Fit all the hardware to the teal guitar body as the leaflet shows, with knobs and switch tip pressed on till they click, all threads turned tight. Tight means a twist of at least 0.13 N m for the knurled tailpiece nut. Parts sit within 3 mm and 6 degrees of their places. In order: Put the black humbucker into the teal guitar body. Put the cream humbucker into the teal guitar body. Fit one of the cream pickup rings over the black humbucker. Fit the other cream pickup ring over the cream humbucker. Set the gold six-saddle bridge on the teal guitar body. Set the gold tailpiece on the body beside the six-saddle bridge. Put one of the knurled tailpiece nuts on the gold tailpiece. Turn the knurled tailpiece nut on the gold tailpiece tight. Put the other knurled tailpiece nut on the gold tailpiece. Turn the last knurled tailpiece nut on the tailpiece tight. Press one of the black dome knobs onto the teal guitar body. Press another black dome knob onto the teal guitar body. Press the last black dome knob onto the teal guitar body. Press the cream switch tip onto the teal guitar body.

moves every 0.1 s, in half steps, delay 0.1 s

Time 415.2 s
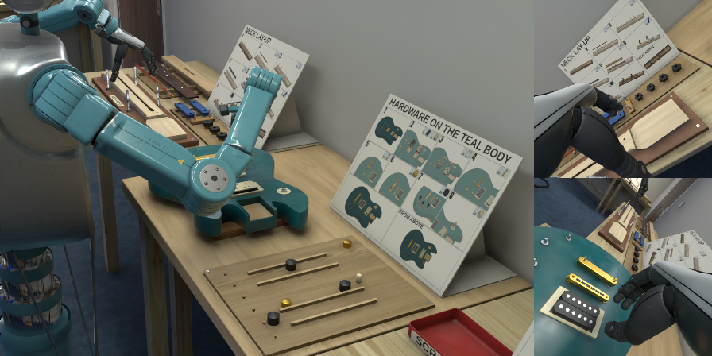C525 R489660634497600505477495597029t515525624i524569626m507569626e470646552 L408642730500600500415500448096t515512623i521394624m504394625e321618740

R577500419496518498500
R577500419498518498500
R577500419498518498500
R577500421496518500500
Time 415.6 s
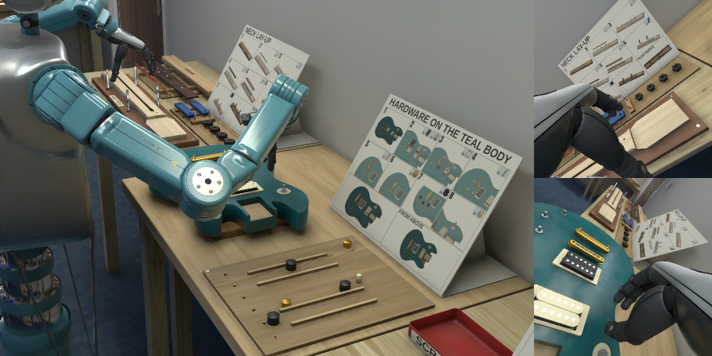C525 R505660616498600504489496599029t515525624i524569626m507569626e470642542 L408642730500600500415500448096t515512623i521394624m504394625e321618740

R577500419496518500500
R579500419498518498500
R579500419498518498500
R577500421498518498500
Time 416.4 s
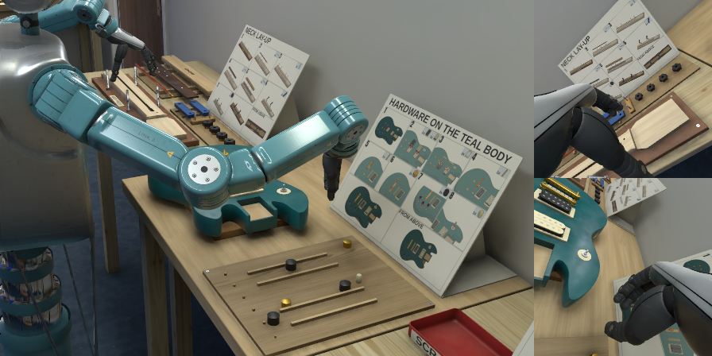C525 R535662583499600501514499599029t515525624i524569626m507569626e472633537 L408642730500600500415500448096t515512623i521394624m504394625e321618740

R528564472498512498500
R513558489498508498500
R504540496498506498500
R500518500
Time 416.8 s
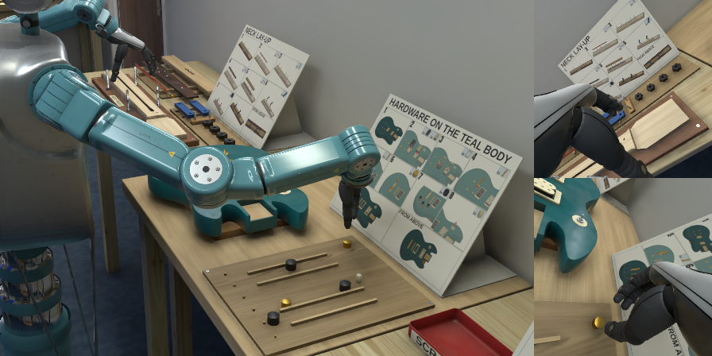C525 R542675575500600500523500597029t515525624i524569626m507569626e471635539 L408642730500600500415500448096t515512623i521394624m504394625e321618740

R500504500
hold
hold
R500514502
R498528502
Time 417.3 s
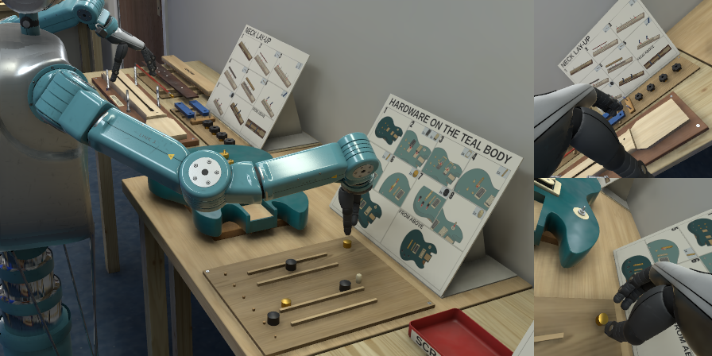C525 R543676575500600500524500597029t515525624i524569626m507569626e471636539 L408642730500600500415500448096t515512623i521394624m504394625e321618740

R498536502
R500538502
R500534500
R500526500
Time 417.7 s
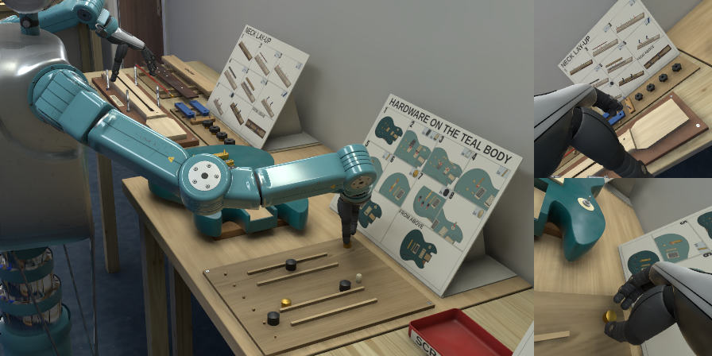C525 R542684575500600500524500597029t515525624i524569626m507569626e471639540 L408642730500600500415500448096t515512623i521394624m504394625e321618740

R500514500
hold
hold
Rt500503500i500496500m499496500
Rt500506500i500494500m500494500
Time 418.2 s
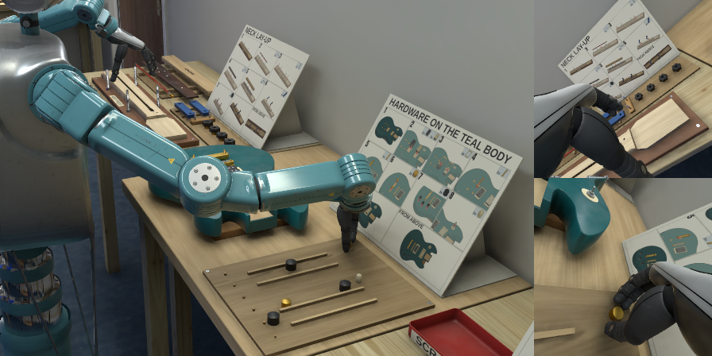C525 R542686575500600500524500597029t515525624i524569626m507569626e470639540 L408642730500600500415500448096t515512623i521394624m504394625e321618740

Ri500494500
Rt500505500i500494500m500494500
Rt500504500i500494500m500494500
Rt500504500i500493500m500494500
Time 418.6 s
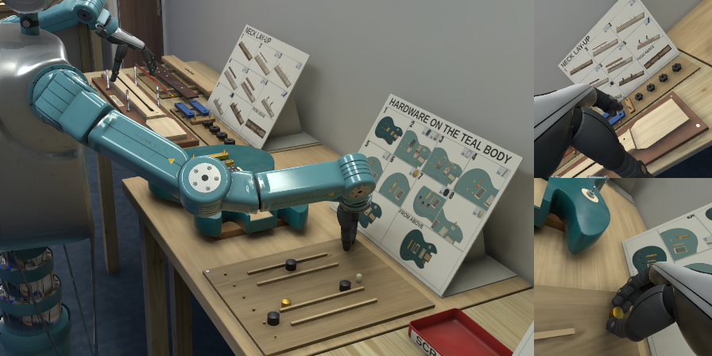C525 R542686575500600500524500597016t515531625i524562626m507562626e470639540 L408642730500600500415500448096t515512623i521394624m504394625e321618740

Rt500505500i500493500m500494500
Rt500503499i499497499m500498499
Rt501508497i499497498m499497498
Rt501513495i498495497m499495496
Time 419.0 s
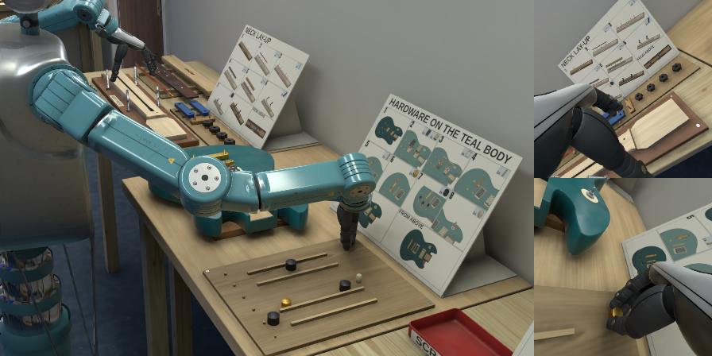C525 R542686575500600500524500597011t515532625i524558626m507558626e470639540 L408642730500600500415500448096t515512623i521394624m504394625e321618740

R500496500t501514496m499494497
R500474500i498493498
R500448502500496500500
R492424507500476500500
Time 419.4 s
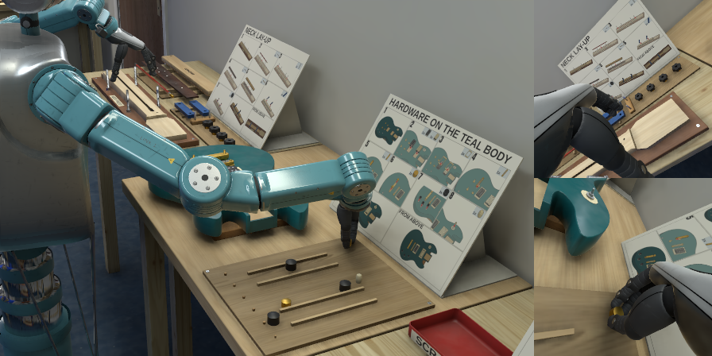C525 R542683575500600500524500597009t516534624i524558626m506558625e471637540 L408642730500600500415500448096t515512623i521394624m504394625e321618740

R479410517500454500500
R460416535500442502500
R441432550500440502500
R428452561500440502500
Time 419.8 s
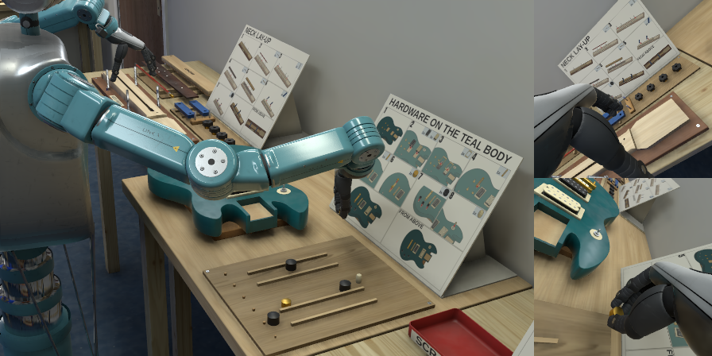C525 R537665581500600500491500600009t516534624i524558626m506558625e475630544 L408642730500600500415500448096t515512623i521394624m504394625e321618740

R420470567500440502500e505502518
R416486570500438502500e505496512
R417494572500438502500e507490512
R415500572500438504500t499512496e509486519
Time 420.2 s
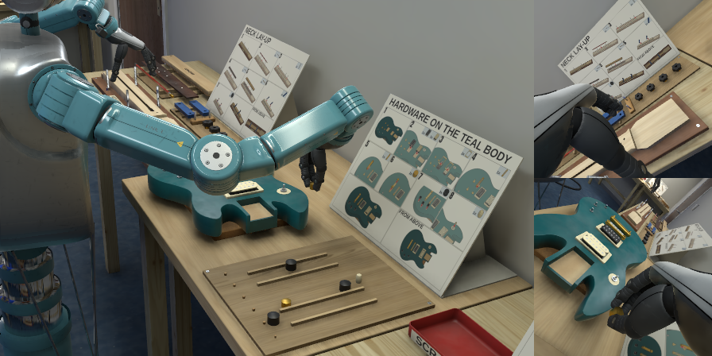C525 R520660595501600499449501586009t516534624i524558626m506558625e476630547 L408642730500600500415500448096t515512623i521394624m504394625e321618740

R415502572500440504500e510484525
R415500572500440502500e510482533
R413500574502438502500e513478541
R415500574502438504500e512480553
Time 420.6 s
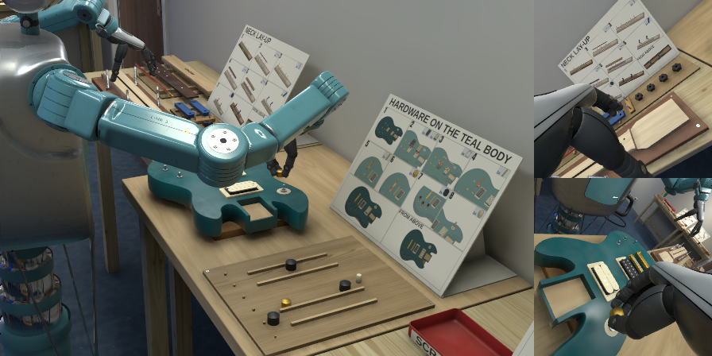C525 R503660611500600499417501555009t515534624i524558626m506558625e479626553 L408642730500600500415500448096t515512623i521394624m504394625e321618740

R417500572500440504500e510480561
R415500572500440502500e508474568
R414500570500440502500e505468574
R417500572500440502500e500468584
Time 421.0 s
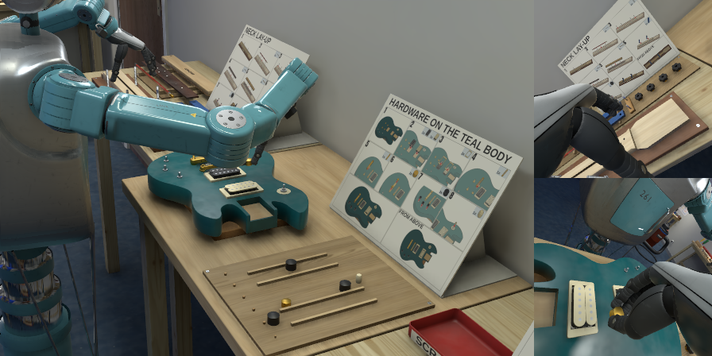C525 R485660626499600499401499513009t515534624i524558626m506558625e481620568 L408642730500600500415500448096t515512623i521394624m504394625e321618740

R417500572502440502500e492468591
R416502570502442504500e484468595
R418500568500442502500e475466600
R426504563500446502500e468472596
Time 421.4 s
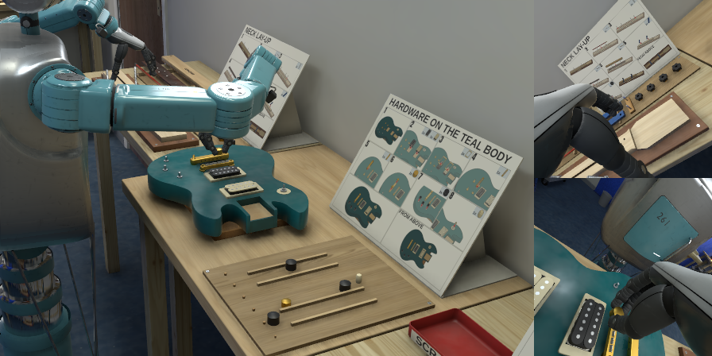C525 R467660642498600499405498470009t515534624i524558626m506558625e478613588 L408642730500600500415500448096t515512623i521394624m504394625e321618740

R438510556502454502500e465478584
R458522535502470502500e475492554
R479528515502484500500
R494520504
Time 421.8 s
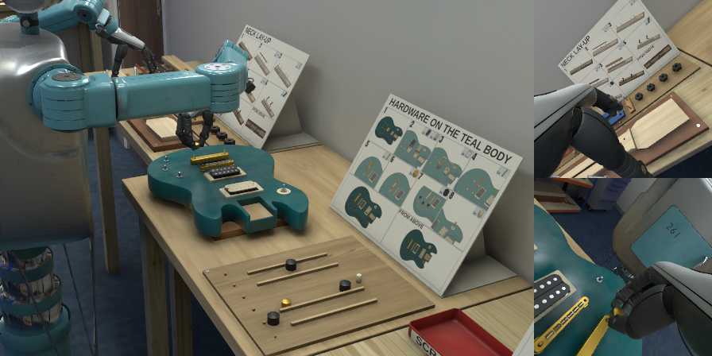C525 R456663652497600498418497443009t515534624i524558626m506558625e473611601 L408643730500600500415500448096t515512623i521394624m504394625e321618740

hold
R500500500500500500500
R500500500
R500502500
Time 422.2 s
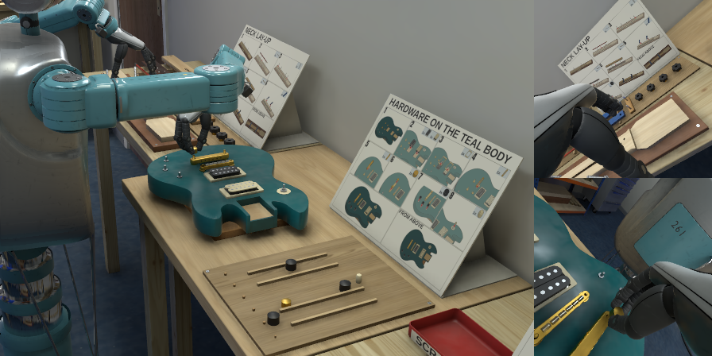C525 R456665652498600499418498442009t515534624i524558626m506558625e473612601 L408642730500600500415500448096t515512623i521394624m504394625e321618740

R500506498
R498510498498500502500
R500512498
R500512500
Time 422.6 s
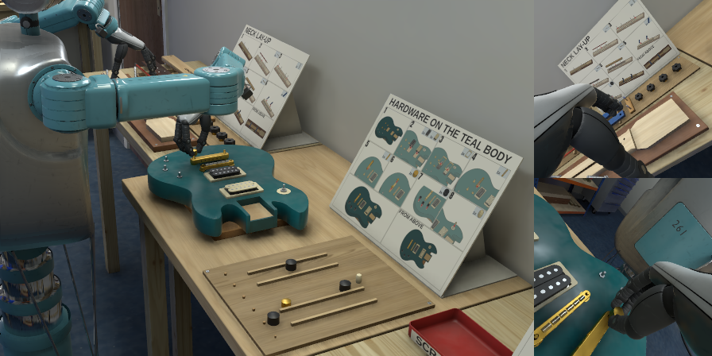C525 R455667652497600498419496442009t515534624i524558626m506558625e473613601 L408642730500600500415500448096t515512623i521394624m504394625e321618740

R500508500
hold
hold
R500502500502542496500t499513496i499492497
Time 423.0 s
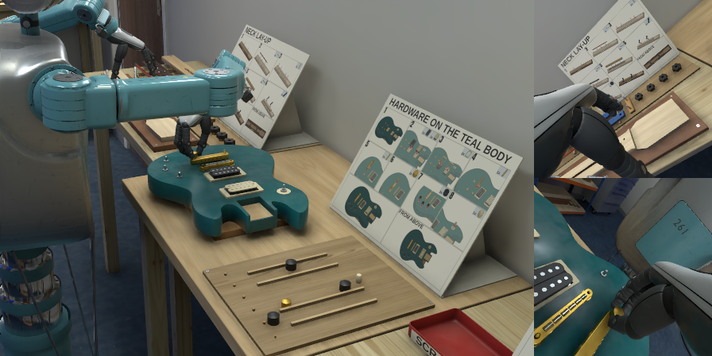C525 R456668652497600498418496442009t515534624i524558626m506558625e473614601 L408642730500600500415500448096t515512623i521394624m504394625e321618740

R500502498503586492500e535502428
R500502498502604496500
R500502500500606500500e532500406
R500502502500606500500
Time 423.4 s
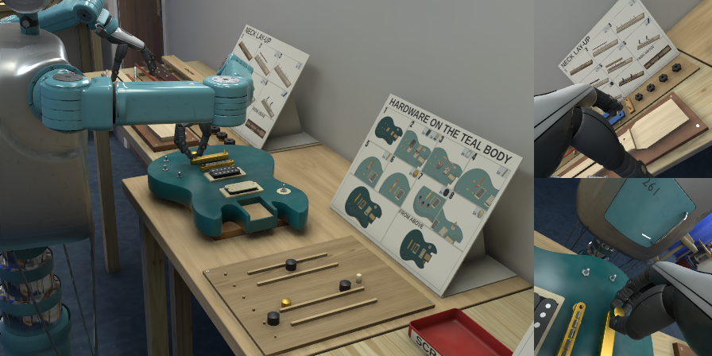C525 R456668652500600499400500497008t513534624i524557625m506558625e478614589 L408642730500600500415500448096t515512623i521394624m504394625e321618740

R500502500502606500500t502513496m500493497e520488404
R502502500502606500500
R502502502502604502500
R502502500502594502500e502464444
